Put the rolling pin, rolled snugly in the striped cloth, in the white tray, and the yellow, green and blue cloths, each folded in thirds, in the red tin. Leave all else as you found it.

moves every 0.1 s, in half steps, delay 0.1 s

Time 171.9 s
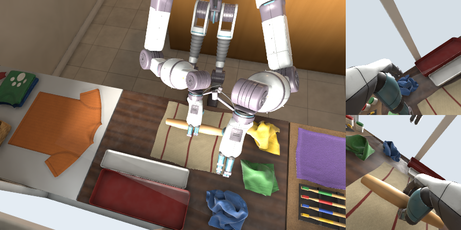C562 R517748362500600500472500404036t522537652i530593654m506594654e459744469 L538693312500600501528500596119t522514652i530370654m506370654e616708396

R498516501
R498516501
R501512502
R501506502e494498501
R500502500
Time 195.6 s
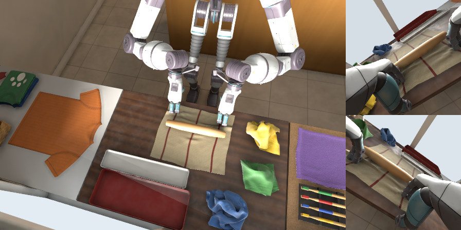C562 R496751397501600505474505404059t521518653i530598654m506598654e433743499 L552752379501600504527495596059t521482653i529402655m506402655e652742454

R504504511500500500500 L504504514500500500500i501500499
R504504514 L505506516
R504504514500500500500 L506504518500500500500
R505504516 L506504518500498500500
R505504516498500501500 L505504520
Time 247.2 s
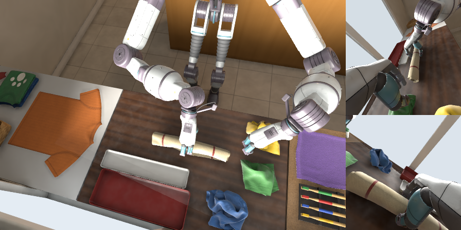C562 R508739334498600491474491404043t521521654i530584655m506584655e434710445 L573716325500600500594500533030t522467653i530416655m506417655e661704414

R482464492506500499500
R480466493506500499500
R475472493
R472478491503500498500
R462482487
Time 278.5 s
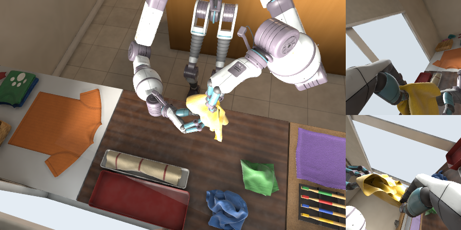C562 R525697351597476504504500400000t519550653i529565655m506560654e440741481 L526652340473594480575534556000t522457654i532438655m505438655e634692392

R480478505500504523500 L511502498
R479480508502504527500 L511504498
R474474508502504531500e398416487 L513504499
R473472506501504534500t505532487e399406485 L515504498
R471470505499504535500e404398486 L515504498
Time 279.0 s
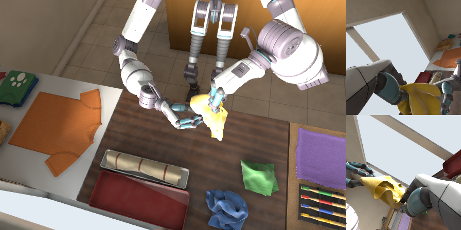C562 R520693352600496501501502400000t520550653i529565655m506560654e423729479 L528652339473594480575534556000t522457654i532438655m505438655e636693393

R472470507500504537500e416398486 L515506498
R473468509501506538500 L517506497
R474468508501506538500 L517506497
R476466507501506538500 L515504498
R478466506502504540500 L515506498
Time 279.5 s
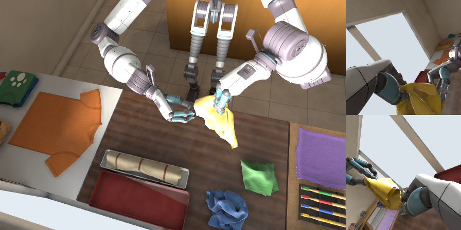C562 R514686354596527497496502400000t519551654i529566655m506561655e403704476 L532654339472594480575534556000t522457654i532438655m505438655e639694395

R481466507500504539500 L515506498
R482466506500504539500 L513506499
R489466504500506537500 L509506499
R490462503500506537500 L509506499
R493464504500506537500 L509508499
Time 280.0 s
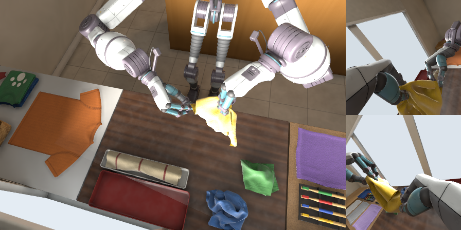C562 R509679355582556492490500400000t519551654i529566656m506561655e397688471 L535655338473594480575534556000t522457654i532438655m505438655e642695396

R495460503499506538500e497436463 L510510501
R497456502499506538500 L508510502
R497454502498506540500 L509510504
R497454502499506542500 L509512504498500501500
R498452501499506542500 L509512504
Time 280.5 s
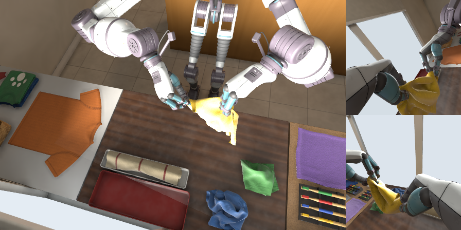C562 R506669355556582487485494401000t519551653i529566656m506561655e397670459 L538658339472594479575535556000t522457654i532438655m505438655e645697399

R501452502498506540500 L509512504
R501452502498506540500 L509512504499500503500
R501454502497506539500 L506514503
R500454500497508539500e524426458 L506514503
R500458500498506536500 L506512503498502501500
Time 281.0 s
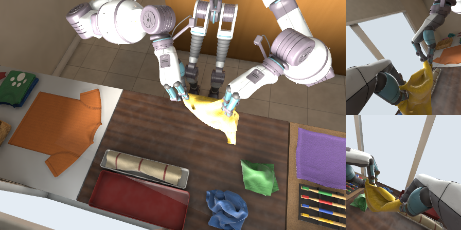C562 R505659355528594482483487402000t519551653i530566656m506561655e401656450 L539661340471593479575536556000t522457654i532438655m505438655e648699402

R498460501498506533500 L507510505
R501468502498504529500 L506510503
R501470502499504526500 L505508501
R500476500499504522500 L504508502
R500482500498504517500 L504506502
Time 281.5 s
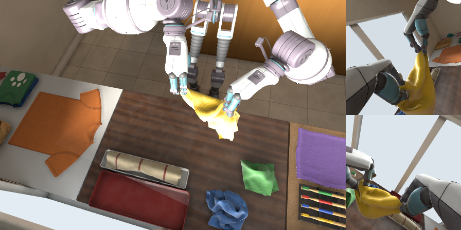C562 R503651355503598480482481403000t519552653i530566656m506561655e408642442 L541663340470593478575537555000t522457654i532438655m505438655e650701404

R500490500499502510500
hold
R497500499501500502500
hold
R500500500
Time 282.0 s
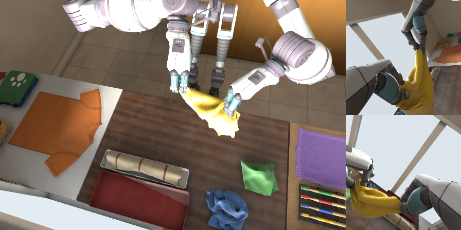C562 R503649355496598480482479404000t519552653i530566656m506561655e410638439 L541664341470593478575537555000t522457654i532438655m505438655e651701405

L500500500
Lt502468487i496519491m501509495
Lt501484494i498501499m500496499
Lt499509499i499481501m500479501
Lt500524500i500470501m501472502
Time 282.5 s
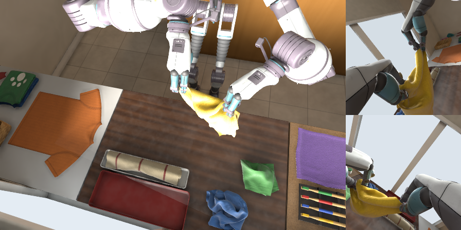C562 R503649355496598480482479404000t519552653i530566656m506561655e410638439 L541664341470593478575537555000t521453653i532435655m505435654e651701405

Lt500530501i498473500m501471500
Lt500518500i498481499m501484499
Li498493499m500493499
hold
hold
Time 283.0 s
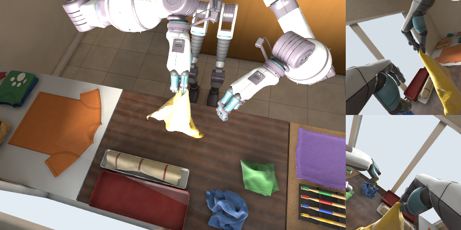C562 R503649355496598480482479404000t519552653i530566656m506561655e410638439 L541664341470593478575537555055t522480653i530404655m506405655e651701405

Lt500499500
hold
hold
hold
hold
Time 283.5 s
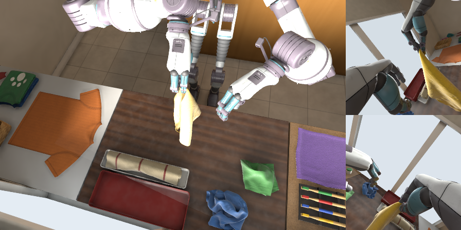C562 R503649355496598480482479404000t519552653i530566656m506561655e410638439 L541664341470593478575537555055t522480653i530404655m506405655e651701405

hold
hold
L502502499498500501500
L509502499
L518504499498502504500
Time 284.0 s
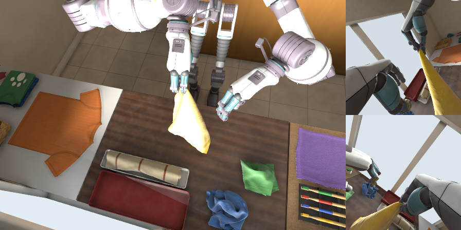C562 R503649355496598480482479404000t519552653i530566656m506561655e410638439 L541664341470593478575537555055t522480653i530404655m506405655e651701405

L529508497497506506500
L537514497495508507500
L547514494495508507500
L550514494493510508500
L548514495494510510500
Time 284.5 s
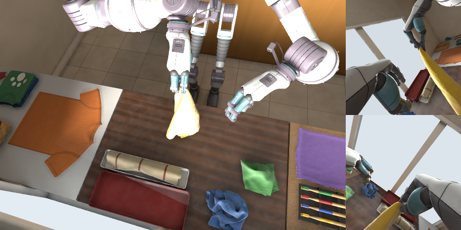C562 R503649355496598480483479404000t519552653i530566656m506561655e410638439 L550667340464590476575543549055t522480653i530404655m506405655e658704412

L544514496496508509500
L536512495497506506500
L528508496498506504500
hold
hold
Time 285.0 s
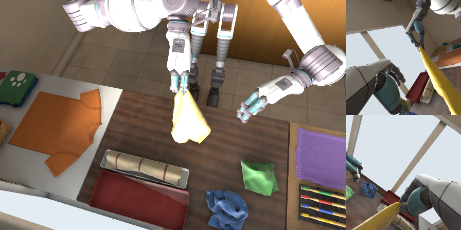C562 R503649355496598480482479404000t519552653i530566656m506561655e410638439 L559669338456587475575550542055t522480653i530404655m506405655e665708421

hold
hold
hold
hold
hold
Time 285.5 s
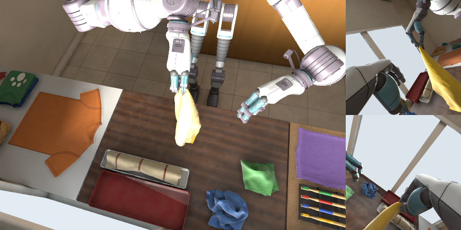C562 R503649355496598480482479404000t519552653i530566656m506561655e410638439 L559669338457587476575550543055t522480653i530404655m506405655e665708421

hold
hold
hold
hold
hold
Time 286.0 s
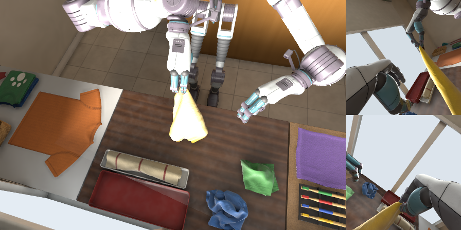C562 R503649355496598480482479404000t519552653i530566656m506561655e410638439 L559669338457587476575550543055t522480653i530404655m506405655e665708421

hold
hold
hold
hold
hold
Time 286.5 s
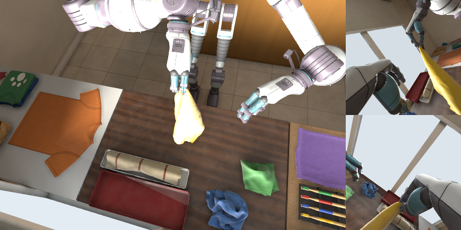C562 R503649355496598480482479404000t519552653i530566656m506561655e410638439 L559669338457587476575550543055t522480653i530404655m506405655e665708421

hold
hold
hold
hold
hold
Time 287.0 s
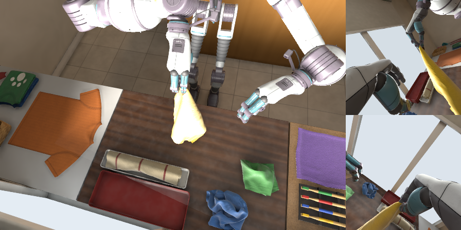C562 R503649355496598480482479404000t519552653i530566656m506561655e410638439 L559669338457587476575550543055t522480653i530404655m506405655e665708421

hold
hold
hold
hold
hold
